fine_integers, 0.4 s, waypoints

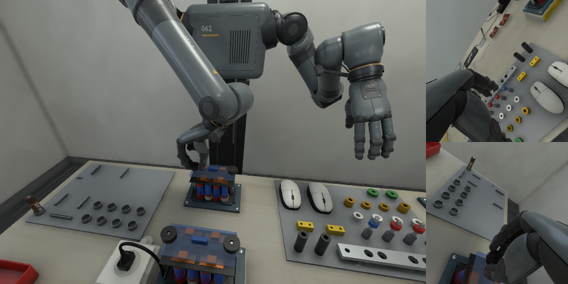R 469 -69 859, 0 -1 -100, -30 -95 1, 23, tips 17 24 124, 25 63 126, 6 64 126, -13 40 67. L 438 346 946, -13 27 -96, -98 11 16, 96, tips 17 13 122, 29 -106 123, 6 -107 125, -18 -107 121. Base. Camera 885 39 1190, -85 -10 -52, -11 99 -2
46896,-6946,85922,30991,-4769,10,2256,1685,2445,12392,2491,6282,12560,560,6419,12563,-1312,4039,6676,43787,34579,94562,-20007,22732,4372,9600,1694,1267,12195,2906,-10601,12348,560,-10693,12458,-1799,-10701,12100,0,0,0

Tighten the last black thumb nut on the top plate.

46883,-6893,85904,29488,-10854,105,476,1785,3973,12041,2493,5849,12351,560,5916,12252,-1315,4043,6245,43785,34597,94557,-20006,22730,4366,9600,1693,1267,12195,2906,-10601,12348,560,-10693,12458,-1799,-10701,12100,1,-1,2
